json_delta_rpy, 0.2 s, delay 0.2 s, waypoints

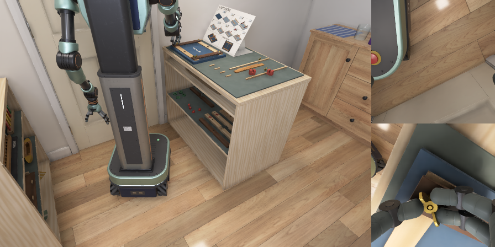R 612 -253 843, 0 0 -100, 89 -45 0, 9, tips 0 -18 130, 12 6 131, -12 10 131. L 81 286 488, 0 6 -100, 3 100 6, 126, tips 0 75 145, 12 -74 147, -12 -74 147. Base. Camera -1184 -337 1480, 78 0 -62, 1 -100 0

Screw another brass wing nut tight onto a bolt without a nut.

{"right": {"position": {"x": -1.8, "y": -1.0, "z": -0.1}, "rotation": {"roll": -0.1, "pitch": -0.1, "yaw": -51.6}, "grip": 0.00, "thumb": {"thumb_x": 0.0, "thumb_y": 8.0, "thumb_z": -4.0}, "index": {"index_x": 0.0, "index_y": -2.0, "index_z": -3.0}, "middle": {"middle_x": 0.0, "middle_y": -7.3, "middle_z": -3.7}}, "left": {"position": {"x": -0.8, "y": 0.4, "z": -0.6}, "rotation": {"roll": 0.0, "pitch": -0.1, "yaw": 0.2}}, "base": {"forward": -0.4, "left": -0.1, "turn_left": 0.0}}
